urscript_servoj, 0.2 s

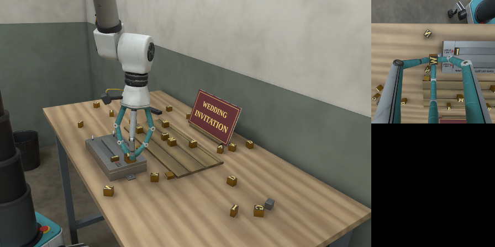R joints 15 121 -86 130 75 -24 -17, 89 -588 95, -8 3 -100, 81 58 -5, 18, tips 0 -17 200, 17 10 200, -7 6 198. Torso joints 535. Base. Camera -489 -1112 529, 78 48 -40, 53 -85 3
servoj([0.2669, 2.1121, -1.5012, 2.2622, 1.3140, -0.4180, -0.2902])
rq_move(229)
set_thumb([0.000, -0.017, 0.200])
set_index([0.017, 0.010, 0.200])
set_middle([-0.007, 0.006, 0.198])
set_torso([0.535])
set_base([0.000, 0.000, 0.0000])

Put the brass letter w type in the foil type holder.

servoj([0.1753, 2.0921, -1.3709, 2.3114, 1.2836, -0.4600, -0.7083])
rq_move(250)
set_thumb([0.000, -0.009, 0.197])
set_index([0.009, 0.000, 0.197])
set_middle([-0.005, 0.004, 0.197])
